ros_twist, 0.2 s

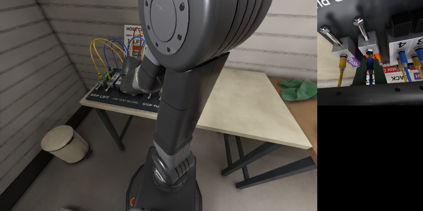R 427 182 93, 63 -12 -76, 18 98 0, 13. Base. Head 13 48. Camera -94 18 506, 65 15 -74, 23 -97 0

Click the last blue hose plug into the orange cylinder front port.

twist: {linear: {x: 0.003, y: -0.004, z: -0.029}, angular: {x: 0.00, y: 0.00, z: 0.00}}
gripper: {position: 0.000}
cmd_vel: {linear: {x: 0.000, y: 0.000}, angular: {z: 0.00}}
head: {pan: 0.00, tilt: 0.00}
